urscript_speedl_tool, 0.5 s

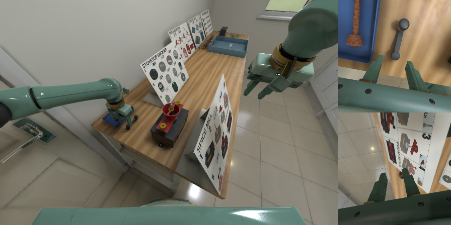R 276 237 286, 10 96 26, -93 0 38, 32. L -230 479 351, 0 100 -2, 89 -1 -45, 48. Base. Head 0 49. Camera 1407, 0 76 65, 100 0 0

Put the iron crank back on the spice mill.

speedl(in_tool([0.000, 0.000, 0.000, 0.00, 0.00, 0.00]), a=5) # right
rq_move(180) # right
speedl(in_tool([-0.001, 0.005, 0.057, 0.00, 0.03, 0.00]), a=5) # left
rq_move(144) # left
set_base([0.000, 0.000, 0.000])
set_head([0.00, 0.00])
